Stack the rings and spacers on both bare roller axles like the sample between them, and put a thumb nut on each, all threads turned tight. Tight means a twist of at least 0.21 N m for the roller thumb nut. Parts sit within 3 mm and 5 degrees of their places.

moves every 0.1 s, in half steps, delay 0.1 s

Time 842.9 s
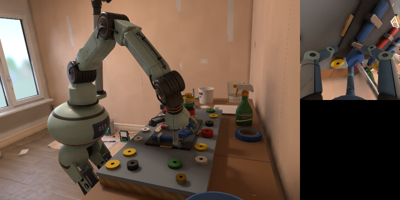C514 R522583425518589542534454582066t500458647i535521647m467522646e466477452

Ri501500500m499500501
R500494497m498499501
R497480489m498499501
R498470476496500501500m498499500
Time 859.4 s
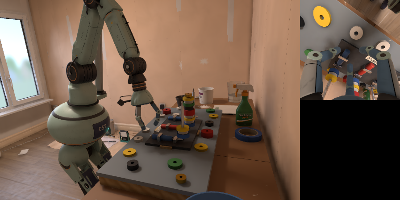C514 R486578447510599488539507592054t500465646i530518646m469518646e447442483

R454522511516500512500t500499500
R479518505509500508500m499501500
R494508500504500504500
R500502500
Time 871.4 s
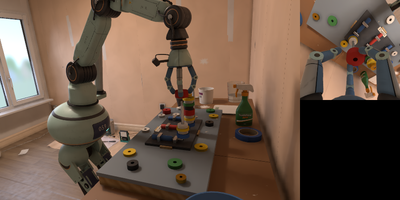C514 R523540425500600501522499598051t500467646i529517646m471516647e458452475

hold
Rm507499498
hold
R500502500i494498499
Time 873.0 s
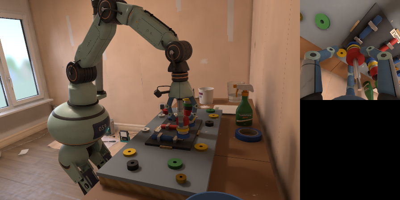C514 R523566425500600501521499598064t500458646i532521646m468522646e465460470

Ri504500501m497500500
Rm497499501
R500498500m498498501
R500482500i501500500
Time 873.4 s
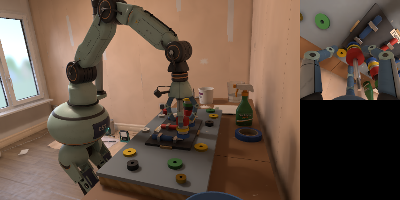C514 R523566425500600501521499598068t500458646i536521647m464522646e465460470

R500460500t500505500i496497500m504497500
R500432500m504497500
R501410499t500505500i496497500m504497500
R499404499t500505500i495497500m504497500
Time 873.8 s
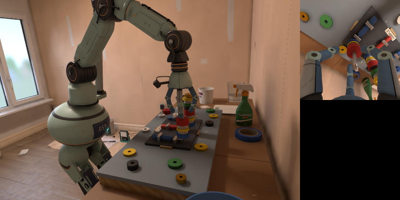C514 R523555425500600501522499598060t500462647i533519647m467519647e462457472

R493410496t500503499i496498499m504498499
R476450485t500502500i498499500m503499500
R457500472t500503499i496498499m504498499
R441536463t500501500i500500501m500500501
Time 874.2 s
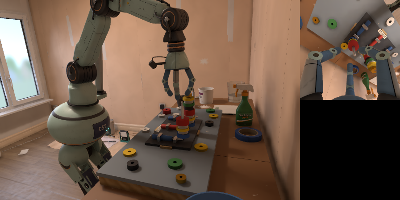C514 R519541423500600501522499598052t500466646i529517646m471517646e457451475

R431556459
R427564457t500499501
R427564457
R427564457497500500500
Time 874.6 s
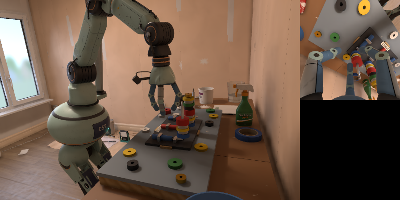C514 R503555413500600501521499598052t500466647i529517647m471517647e452451469

R427564457i500500499
R427564457
R429564456
R430564457
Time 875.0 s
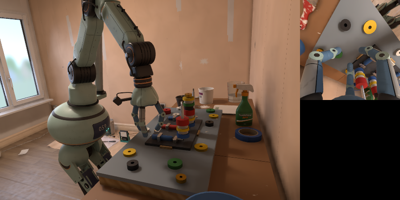C514 R487569403501600500521500598052t500466647i529517646m471517647e450454461

R434564461
R451554473
R471540484
R487522493
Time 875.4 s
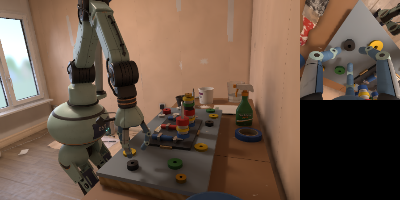C514 R476580397501600500521499598052t500466647i529517646m471517647e448459454

R496508499
hold
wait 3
R503500500
hold
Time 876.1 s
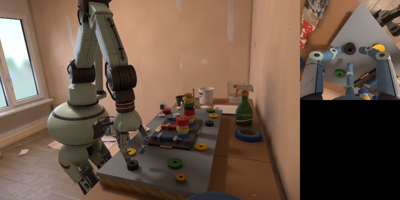C514 R476581397500600500521500598052t500466647i529517646m471517647e448460453

hold
hold
R500522500
R499544499
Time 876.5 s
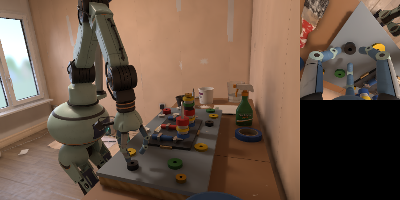C514 R476582397500600500521500598052t500466647i529517646m471517647e448460453

R500544500
R500532500500502500500t500506500i495497501m506496500
R499516501t500512500i490494501m511493500
R499508501t500511500i490494500
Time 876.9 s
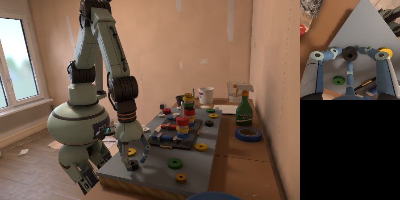C514 R476590397500600500522500598041t500472647i525514647m475514647e450465450

R500502500t500504499i495497498m506497498
Rt500506497i492495496m509495496
Rt500507497i491495496m510494495
Rm509495496
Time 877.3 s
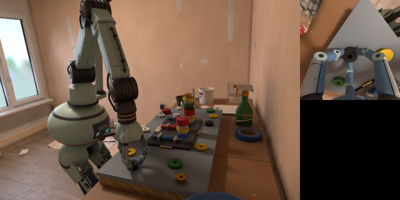C514 R476591397500600500522500598034t500475646i522513647m479512647e450465450

R500496500i492496497
R501480501m508495497
R507462504
R524442515
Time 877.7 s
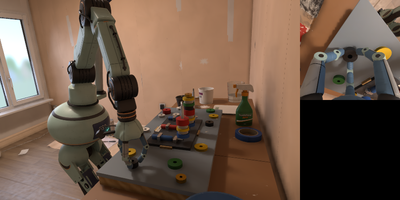C514 R476588397500600500522500597034t500476646i522513647m479512647e450464450

R543428528
R557424539
R564428543
R567430546
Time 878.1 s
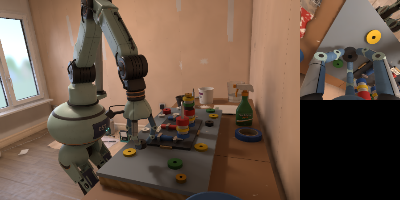C514 R488571405500600500522500597034t500476646i522513647m479512647e451455461

R567432546
R569430544
R570430546
R567430546
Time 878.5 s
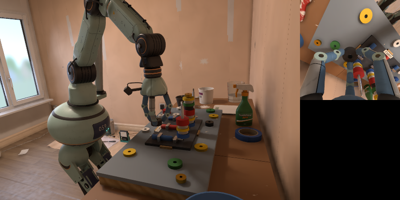C514 R501557413500600500522500597034t500476646i522513647m479512647e452451468

R567430546
R569432544
R567436543
R559454540
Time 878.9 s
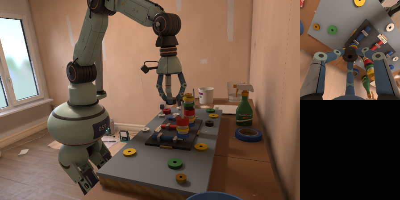C514 R516542423500600500522500597034t500476646i522513647m479512647e454449475

R547480532
R529508519
R510528507
R501522501
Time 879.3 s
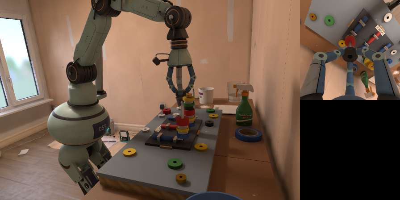C514 R524540429500600500522500597034t500476646i522513647m479512647e457450477

Ri493495497m508494496
hold
hold
R499514499
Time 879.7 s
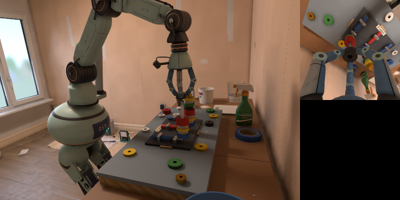C514 R524541429500600500522500597034t500475647i522512646m479512646e458451477

R499530499
R501540499
R500544500
R500552500
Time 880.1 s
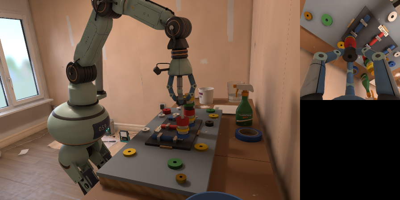C514 R524549429500600500522500597034t500475647i522512646m479512646e460453476

R500558500
R497554500
R497542500t500505498i495496498m506495498
R499524499t500502499i498499499m502498499
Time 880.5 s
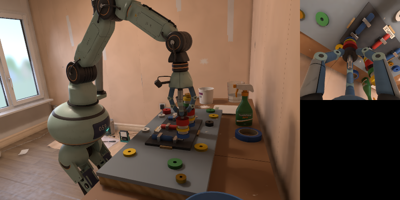C514 R524560429500600500522500597034t500476647i522513646m478512647e463456474

R499512499t500499500i501500500m499501500
Rt500497500i503501500m498502500
Rt500495500i505502500m496502500
Rt500493500i506503500m495503500
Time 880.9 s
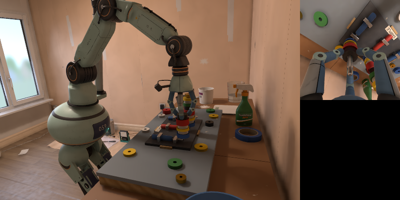C514 R524562429500600500522500597039t500473647i524514646m476514647e463457473

Rt500495500i504502500
R500498500t500497500
R500484500t500493500i506503500m494504500
R500468500t500494500m495503500
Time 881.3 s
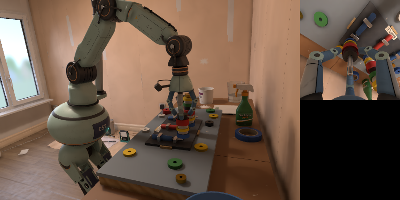C514 R524561429500600500522500597050t500467647i528516646m471516647e463457473

R496460490
R491464478
R485494458
R478530440
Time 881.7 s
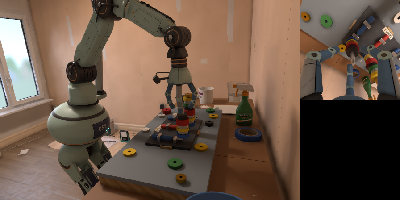C514 R523554426500600500522500597061t500462647i533519647m467519647e461455474

R475552428
R473556427
R472556426
R473556427
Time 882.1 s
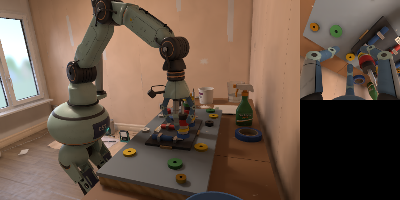C514 R516566408500600501522499597061t500462647i534519647m467519647e463463462

R475560431
R478562442
R484556462
R493544482
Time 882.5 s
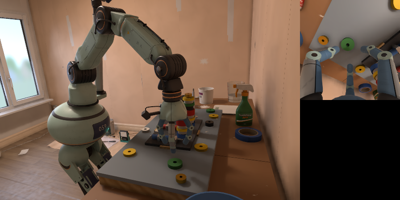C514 R512579396500600501522499598061t500462647i534519647m467519647e464473453

R497526494
R500510500
hold
hold
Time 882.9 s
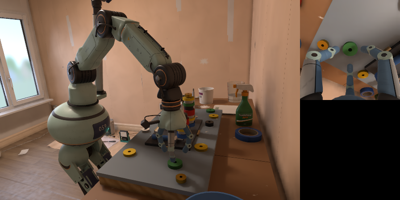C514 R512582395500600500522500597061t500462647i534519647m467519647e464475452

R500522500
R500544500
R501546501
R501532501t500506500i495497500m506497500
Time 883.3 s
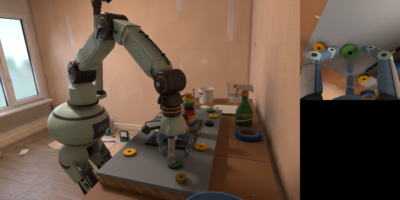C514 R512589395500600500522500598061t500462647i534519647m467519647e466479450

R500518500t500512500i490494500m511494500
Rt500511500i490494500
Rt500503499i495497499m505497498
Rt500505498i492495497m509495496
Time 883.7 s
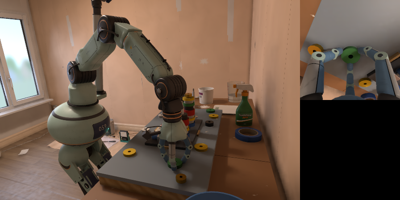C514 R512592395500600500522500598044t500471647i527515647m474515648e466480450

Rt500506497i491495496
Ri492496497m508496497
R500498500t500506498
R500480500
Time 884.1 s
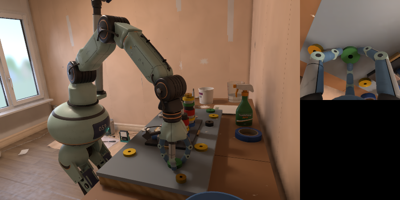C514 R512592395500600500522500597043t500471646i526515646m475514646e466480450

R500456500
R500426500
R500404500
R500392500
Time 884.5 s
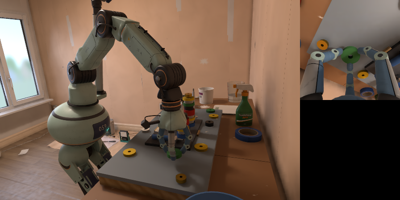C514 R512577395500600500522500597043t500471646i526515646m475514646e463472453

R501394501
R507402515
R515416534
R524432559
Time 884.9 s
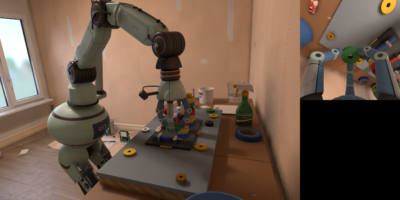C514 R513556399500600500522500597043t500471646i526515646m475514646e459463460

R531442580
R533448590
R533452590
R531460586
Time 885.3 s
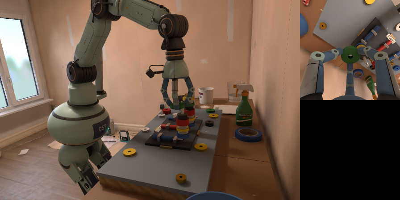C514 R520544417500600499522500597043t500471646i526515646m475514646e458454471

R528472574
R518496551
R509514525
R503514508
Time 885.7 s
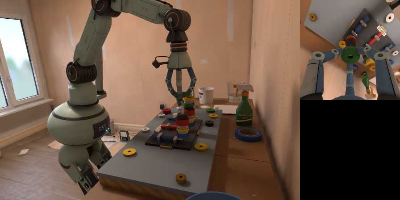C514 R524542429500600500522500597043t500471646i526515646m475514646e458451477

hold
hold
R501506499
R501512496
R500518497
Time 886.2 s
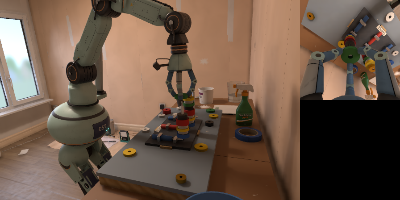C514 R524543429500600500522500597043t500471646i526515646m475514646e458451477

R500520500
R500530500
R500542500
R500552500
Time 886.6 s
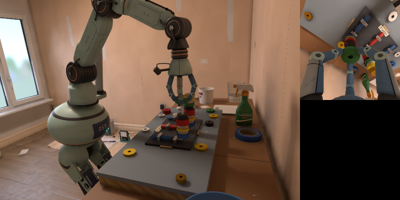C514 R524548429500600500522500597043t500471646i526515646m475514646e460453476

R500552500t500504499i494496498m506498498
R497538500t500501500i498499500m502499500
R497516500t500499500i501500500m499500500
Rt500497500i503501500m498501500
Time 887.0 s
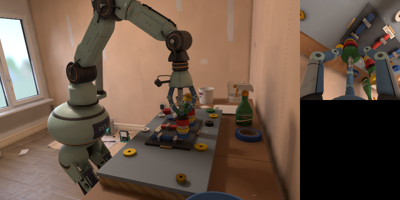C514 R524559429500600500522500597044t500470646i526515647m473515647e463456474

R500500500t500495500i505502500m497502500
Rt500493500i505503500m495504500
Rt500495500
R500498500
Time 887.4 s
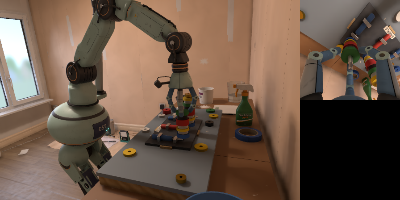C514 R524559429500600500522500597053t500465646i531517647m470517647e463456474

R500482500500498500500
R499464501500496500500t500503500i497499500m503498500
R489460512500496500500t500502500i496498499m504498499
R475468526500494500500i498499500m502499500
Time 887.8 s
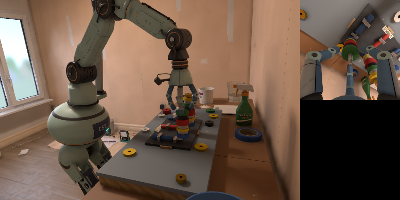C514 R524554429500600500520500598056t500464646i531518647m469518647e460453476

R457494545500494500500t500502500i497498499m503498499
R442528560501494501500i500500501m501499500
R435546570501494501500i497499500m503498500
R433548572500492500500i500500501m500500501
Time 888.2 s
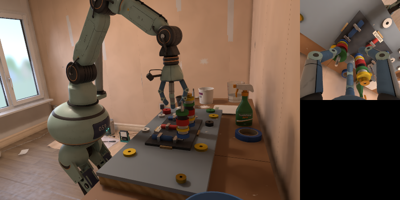C514 R514555440500600500516500599051t500466646i529517646m471516646e453446482

R432546570500492500500
R432548570501494501500m499501500
R433548572501494501500i501500500
R435548570500494500500
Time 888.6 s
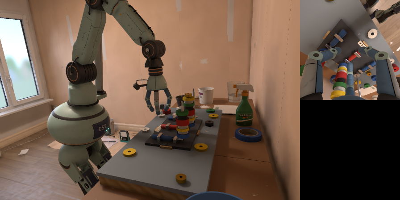C514 R501565454500600500511500599050t500466646i529517647m471516647e449442487

R439552566500494500500
R444554558501494501500
R462552539501494501500
R482544519
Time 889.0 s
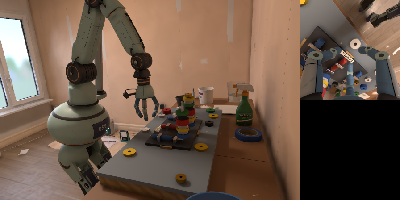C514 R486578469500600500506500600051t500467646i529517647m471517647e449441489

R493528507500498500500
R499510501
hold
hold
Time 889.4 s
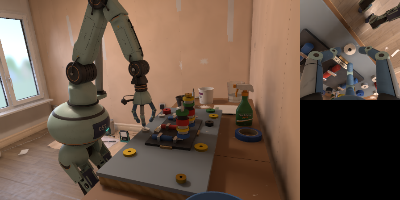C514 R485583470500600500505500600051t500467646i529517647m471517647e451443488

R501524499
R503546500
R503546500
R500532500t500505501i494497500m505497500
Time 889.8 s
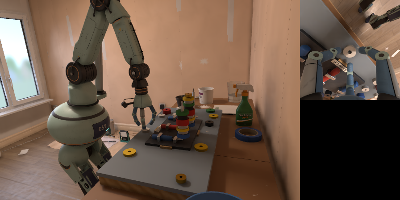C514 R485589470500600500505500600051t500467646i529517647m471517647e457447486

R500516500500500500500t500511501i489494500m510494500
R500508500t500511500m510494500
Rt500504499i494497498m505497499
Rt500505497i491495496m508495496
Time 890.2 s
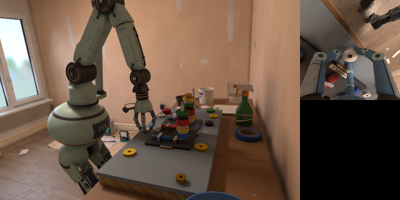C514 R486592470500600500505500600035t500474647i522513647m478513647e459449485

Rt500506497
hold
R500496500
R501480499
R506460494500502500500
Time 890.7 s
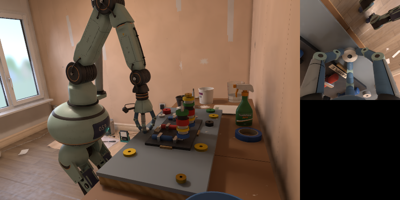C514 R486592470500600500505500600034t500475646i521512647m478512646e458448485

R519442480500504500500
R535428464500506500500
R547426451500506500500
R551428444500506500500
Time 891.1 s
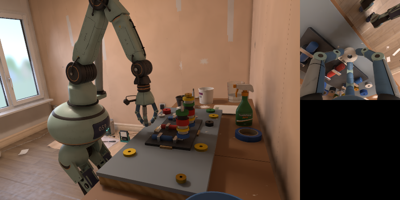C514 R491578465500600500508500600034t500475646i521512647m478512646e450442488

R554432444500506500500
R556430442500506500500
R557430441500506500500
R556432442500506500500
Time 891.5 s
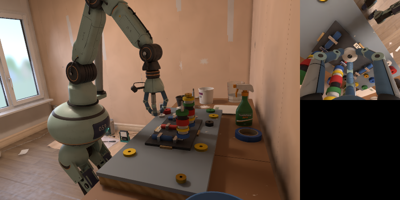C514 R502562452500600500512500599034t500475646i521512647m478512646e449442486

R556432442500506500500
R556432442500506500500
R554432441
R553434443500504500500i493495496
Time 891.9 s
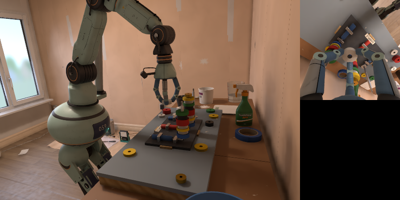C514 R514547440500600501517499599034t500475646i521512647m478512646e452445482

R547454451499506499500
R539480460499506499500
R524510476500504500500
R510528490500504500500
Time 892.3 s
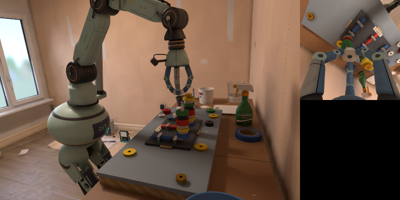C514 R523539431500600500520500598034t500475646i521512646m478512646e457449478

R501522499
hold
hold
hold
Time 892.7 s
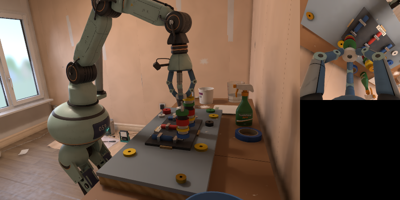C514 R524543429500600500522500598034t500475646i521512646m478512646e458451477

R500516500
R501530501
R501540501
R500542500
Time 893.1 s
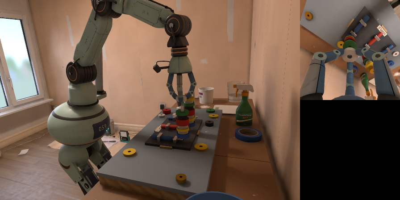C514 R524547429500600500522500598034t500475646i521512646m478512646e460453476

R499540499
R500534500t500504498i495496498m506497498
R499522501t500501500i498499500m502499500
R497510500t500499500i501500500m499500500
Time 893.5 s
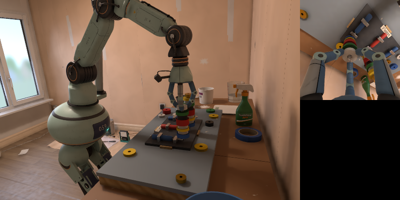C514 R525554429500600500522499598034t500474646i521512646m478512646e461454475

Rt500497500i503502500m498502500
Rt500495500i505502500m496503500
R500500500t500495500i505503500m495503500
hold
